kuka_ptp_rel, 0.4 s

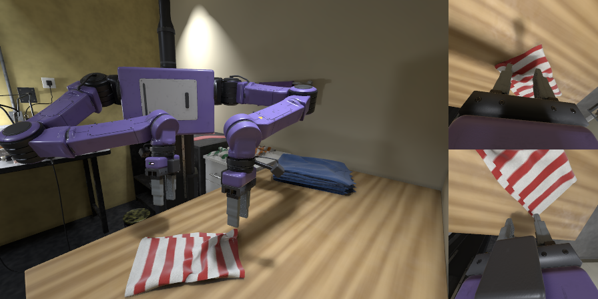R joints 60 28 97 123 -85 -124 79, 370 -27 940, 19 -2 -98, 80 -58 17, 44. L joints 84 47 81 107 -76 -87 -47, 501 157 935, 9 -5 -99, 72 -69 10, 44. Torso joints 829. Base. Camera 929 16 1230, -94 23 -26, 23 97 1

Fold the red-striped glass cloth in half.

R: PTP_REL {A1 0.24, A2 -4.62, A3 -0.08, A4 -4.62, A5 -0.19, A6 0.72, A7 10.36}
L: PTP_REL {A1 -1.14, A2 -4.66, A3 1.41, A4 -8.62, A5 3.38, A6 -2.47, A7 -17.44}
SET_torso({t1 0.8})
